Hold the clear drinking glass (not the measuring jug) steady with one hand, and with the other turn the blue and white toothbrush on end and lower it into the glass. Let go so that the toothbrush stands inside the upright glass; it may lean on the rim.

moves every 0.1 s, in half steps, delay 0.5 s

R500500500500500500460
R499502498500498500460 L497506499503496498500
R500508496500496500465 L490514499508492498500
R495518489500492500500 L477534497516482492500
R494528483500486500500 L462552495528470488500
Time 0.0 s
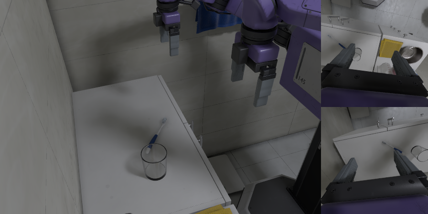C539 R503617472500600500527500404094e553596531 L547602385500600500528500404094e618560343

R489542474500480500500 L446572493538460482500
R486554469500474500500 L436580492544454480500e450556467
R483564464500470500500 L435586493546452479500e449564466
R482568459500466500500 L435586493546450479500e453568465
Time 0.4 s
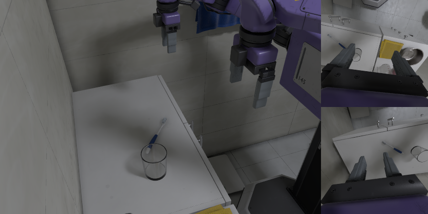C539 R503618472500600500529500404044e553596531 L546603385501600503530502405094e618561343

R484570458500464500500 L433584494546450479500
R484570458500464500500 L432582492546448479500
R482572459500466500500 L429582492546450479500
R482572459498466501500 L428582490546448479500
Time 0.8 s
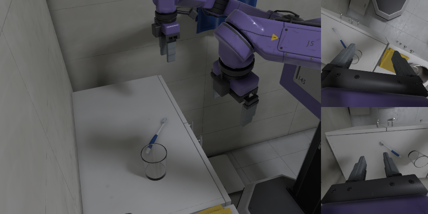C539 R501626468500600500540500409044e551599529 L537616384509596526553517417094e611567340

R484572458498466501500 L427582491549450480500
R484570458498466501500 L425580489549448480500
R482570459500466500500 L425580489547450481500
R482570459500464500500 L426580486546448479500
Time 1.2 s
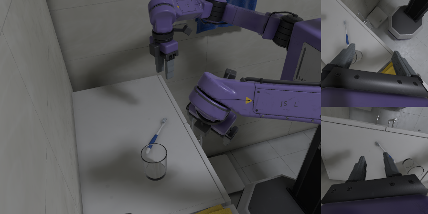C539 R498638460500600500559500419044e548605525 L525630383509584554578528444094e602579335

R482570459500466500500 L427580491546450479500
R483568461498466501500 L430580493546448479500
R485562464498470501500 L438580503545450482500
R488552472499474503500 L449578512542452481500
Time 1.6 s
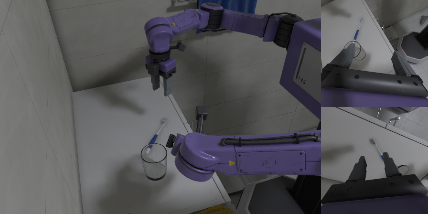C539 R495651453500600500575500433044e545611520 L512645382499564577594527478094e596593332

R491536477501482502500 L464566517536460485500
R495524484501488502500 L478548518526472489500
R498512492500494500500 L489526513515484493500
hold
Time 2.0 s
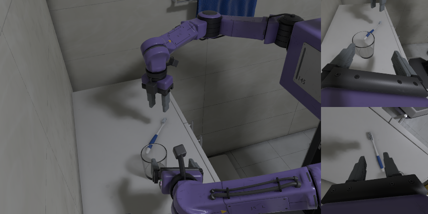C539 R492663446501600500587500451044e542615513 L499659380481543588598515514094e591609331

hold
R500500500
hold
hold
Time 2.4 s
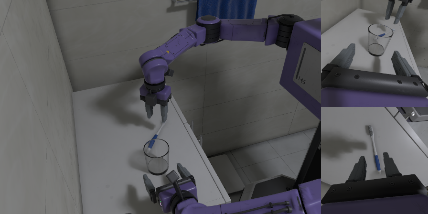C539 R490670442500600500592500461044e541619509 L493670383464527589593501537094e590621331

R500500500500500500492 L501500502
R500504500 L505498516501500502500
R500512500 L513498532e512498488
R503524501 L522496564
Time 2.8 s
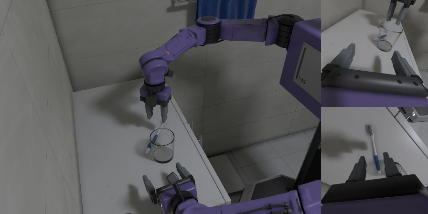C539 R490670442500600500592500461044e541619508 L493671383463526589592500539094e590622331

R501536502 L528496588500498500500
R502548503 L522500606
R500554504 L511506606
R502554503 L493514596
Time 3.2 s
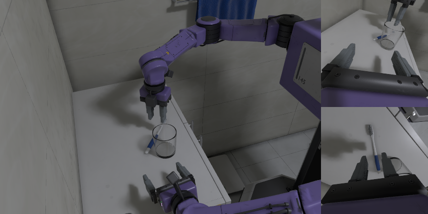C539 R490671442500600500592500461036e541619508 L493671384463526589592500539094e590622331

R500548500 L481518584
R500536500 L475518567
R500524500 L478516556
R500514500 L483512541
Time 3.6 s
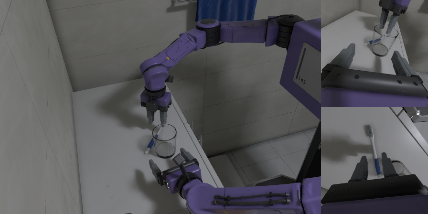C539 R490677442500600500592500461036e541622509 L497670399462526589592500540094e592620329

R500508500 L487508529
L492504514
L496502505
hold
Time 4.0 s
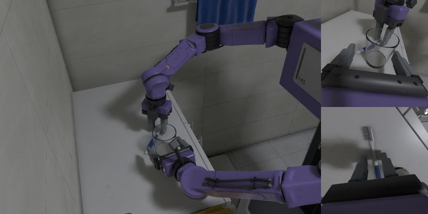C539 R490685443500600500592500461036e542626509 L495673414462526589592500539094e586622336

hold
L504500502
L507500503
R500502500 L510500508
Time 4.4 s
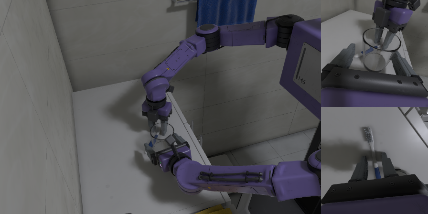C539 R490687443500600500592500461036e542627509 L493675419462526589592500539094e584624341

L507498512
L503498520
L496498524
L493500523
L494500520
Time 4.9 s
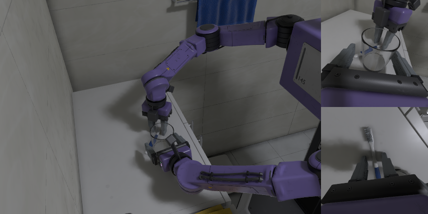C539 R490687443500600500592500461036e542627509 L493675419462526589592500540094e584624341

hold
L499500505
hold
hold
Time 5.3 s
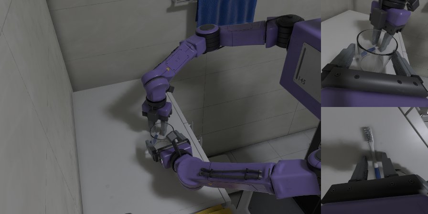C539 R490687443500600500592500461036e542627509 L493675422462526589592500539094e583624342

hold
R500500500500500500464 L500500500501500502482
hold
hold
hold
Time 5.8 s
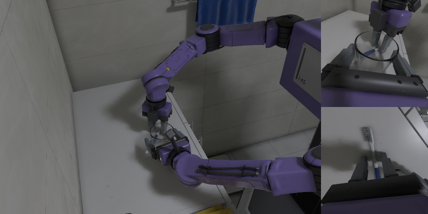C539 R490687443500600500592500461036e542627509 L493675424462526589592500539094e582624344

L500500500500500500496
R495490508
R489476516
R478450532
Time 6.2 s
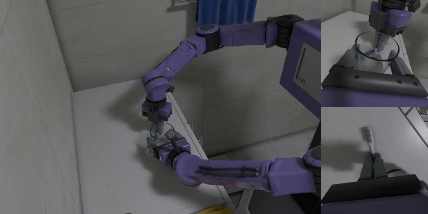C539 R490687443500600500592500461009e542627509 L493675425462525589592500539079e582625344

R469430542502496503500
R467418546510488508500
R472414538518476515500
R481416526527464521500
R487418517534456529500
R490422511538450531500
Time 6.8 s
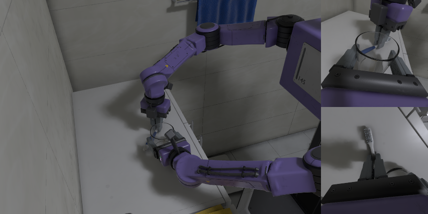C539 R489683445500600500592500461009e542625510 L493675425462525589592500539079e582625344

R489422509539448533500
R489422505540448532500
R489420505540448534500
R489418502540448534500
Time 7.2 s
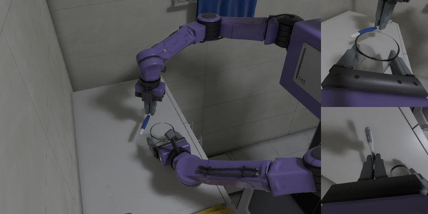C539 R484669452492599508596510473009e542616512 L493675425462525589592500539079e582625344

R489418502539448533500
R489420497539450533500
R493426493539450533500
R500442477540448534500
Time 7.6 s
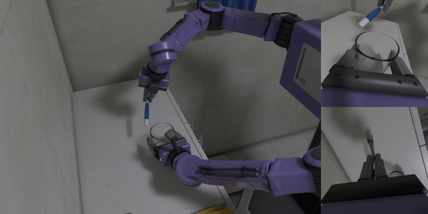C539 R482655454468592524595531508009e543605512 L493675425462525589592500539079e582625344

R508458460541448533500
R515476444541448533500e502488492
R519486432539448533500e501490486
R523492427539448533500e498492482
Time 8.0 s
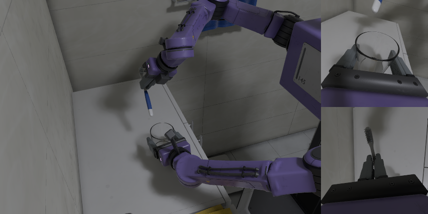C539 R480641454442576530579542545009e546596514 L493675425462525589592500539079e582625344

R526492423539448533500
R528494422539448533500
R528494422539448533500
R527496425536450532500
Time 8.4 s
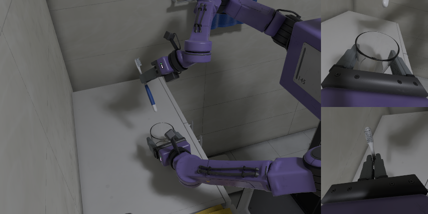C539 R480632448420554524550540577009e548591514 L493675425462525589592500539079e582625344

R527496432534454529500
R523498446527462521500
R517498462518474515500
R507498481510486508500
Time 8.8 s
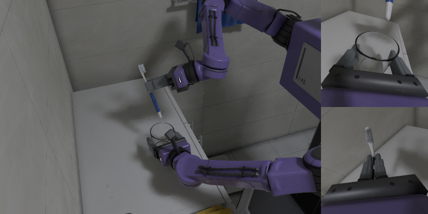C539 R485631435406533507516525595009e548589511 L493675425462525589592500539079e582625344

R502500492
hold
hold
hold
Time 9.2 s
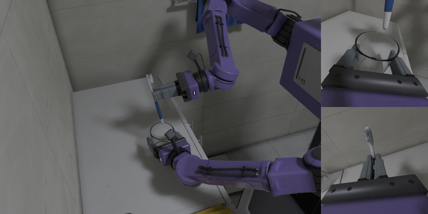C539 R489630423403517485485505599009e548587508 L493675424462525589592500539079e582625344

R498508501501500497500
R495522499500500496500
R489546497501500490500
R484566496502500487500
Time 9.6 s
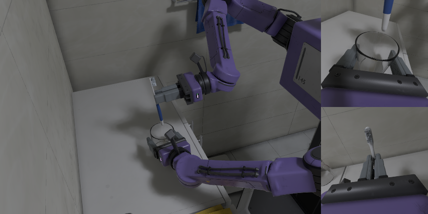C539 R490630420403514479479500598009e548587508 L493675424462525589592500539079e582625344

R479580496504500484500
R479586496506500482500
R481582495505500481500
R484572496505500481500
R487558498503500482500
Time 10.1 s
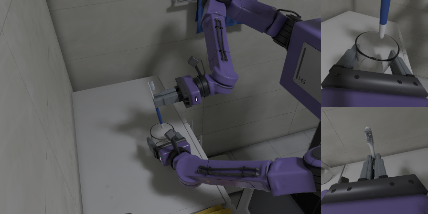C539 R489635420404518479479500598009e547589507 L493675424462525589592500539079e582625344

R492544498503500482500
R495528499502500487500
R497518499501500490500
hold
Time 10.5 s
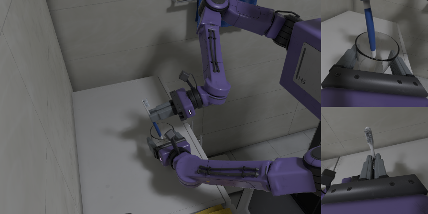C539 R485649419406528480479500598009e544595505 L493675424462525589592500539079e582625344

hold
hold
R501504502502500499531
hold
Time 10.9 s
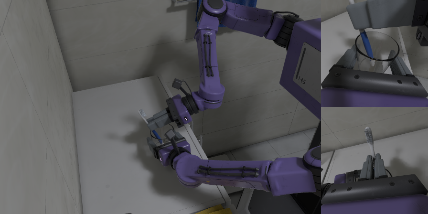C539 R483657419409538481479500598009e543600504 L493675424462525589592500539079e582625344

hold
R500498500
R502498499
R510494501
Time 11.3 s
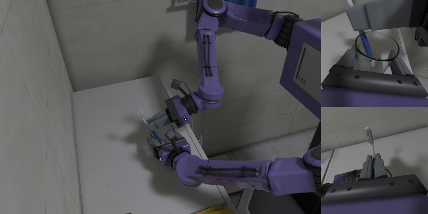C539 R483657419410539481479501598010e543600504 L493675424462525589592500539079e582625344

R519490505 L500500500498500501515
R538480509
R557470512
R575462515 L500498500500500500500
R584456519 L502498499
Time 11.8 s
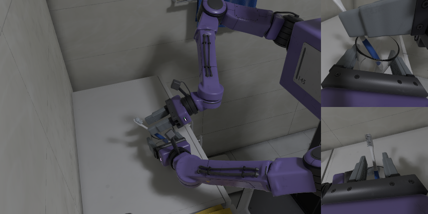C539 R483658419410539481479500598040e543600504 L493675424462525589592500539079e582625344

R584458519 L505496492
R574462518 L508496483
R556472511 L514490466
R537480508 L523484449
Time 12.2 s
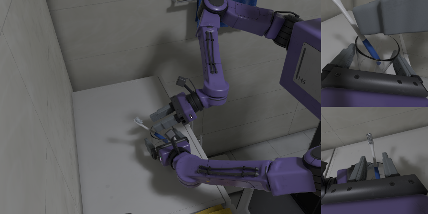C539 R489655420410539481479500598040e544597506 L492675424462526589592501539094e582625344

L530474430499502498500
R508496502 L537466419
L538460413
L536458417
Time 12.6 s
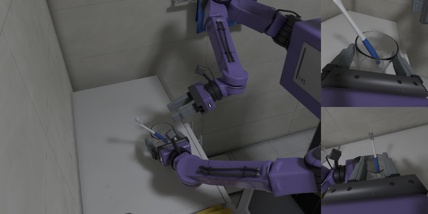C539 R503648423410539481479500598040e547590509 L493674423462526589592501539094e583624343

L530466435
L520476455
L510488478
L504494491500500500500
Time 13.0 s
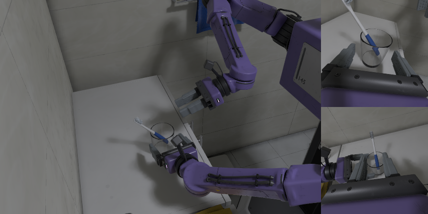C539 R508645424410539481479500598040e549588510 L498671413462526589592500539094e588620334

hold
hold
L500500500
hold
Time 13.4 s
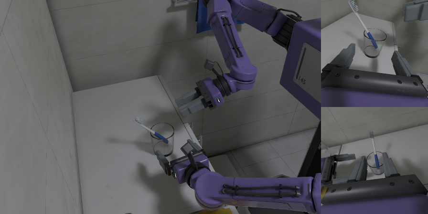C539 R508645424410539481479500598040e549588510 L503664400462526589592500539094e595614326

hold
hold
hold
hold
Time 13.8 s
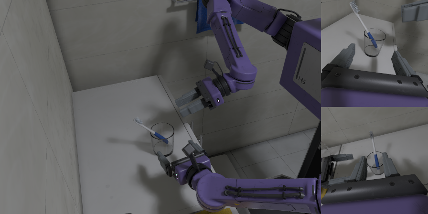C539 R508645424410539481479500598040e549588510 L504664399462526589592500539094e596614325

hold
hold
hold
hold
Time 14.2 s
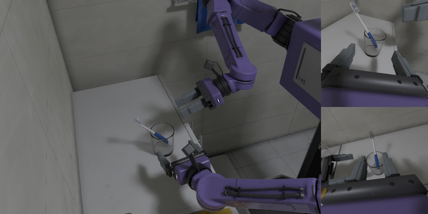C539 R508645424410539481479500598040e548588510 L504664399462526589592500539094e596614325

hold
hold
hold
hold
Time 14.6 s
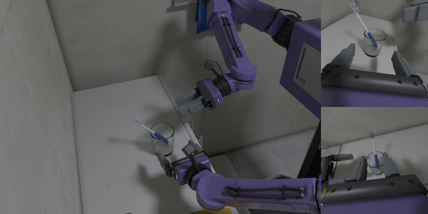C539 R508645424410539481479500598040e548588510 L504664399462526589592500539094e596614325

done
